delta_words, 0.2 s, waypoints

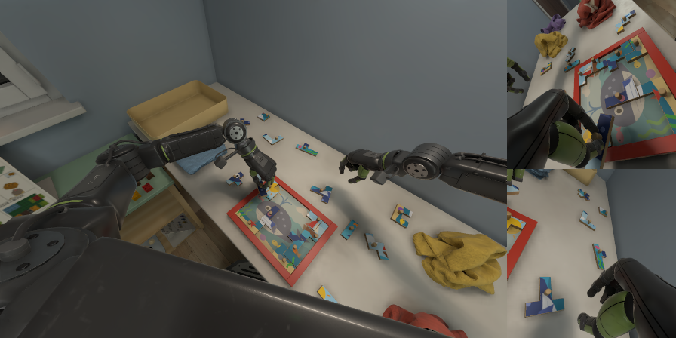R 324 489 326, -1 100 2, -43 -2 90, 14, tips 15 26 124, 15 67 126, 6 43 74, -10 41 66, -21 39 59. L 29 525 311, 1 100 0, -86 1 50, 2, tips 15 -33 124, 16 -56 125, 7 -44 70, -10 -41 62, -21 -40 57. Base. Camera 607, 0 81 59, 100 0 0

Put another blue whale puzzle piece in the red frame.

R right 0 tipaway 0 open 1t500500500i500500500m500500499r500500499l501500499 L right 18 near 21 cw 17 close 2t501496499i501504499m500500501r500500500l500500500 B500500500
